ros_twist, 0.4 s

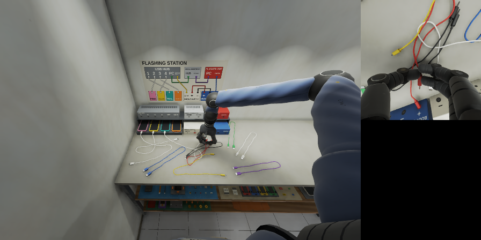R 678 -288 56, 0 0 -100, 62 79 0, 0, tips 0 -13 159, 15 4 159, -15 11 160. Base. Camera 140 -21 760, 75 -11 -65, -15 -99 0

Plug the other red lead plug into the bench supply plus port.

twist: {linear: {x: 0.121, y: 0.111, z: -0.027}, angular: {x: -0.01, y: -0.01, z: 0.92}}
gripper: {position: 0.000}
thumb: {thumb_x: 0.000, thumb_y: 0.000, thumb_z: 0.000}
index: {index_x: 0.000, index_y: 0.000, index_z: 0.000}
middle: {middle_x: 0.000, middle_y: 0.000, middle_z: 0.000}
cmd_vel: {linear: {x: 0.000, y: 0.000}, angular: {z: 0.000}}
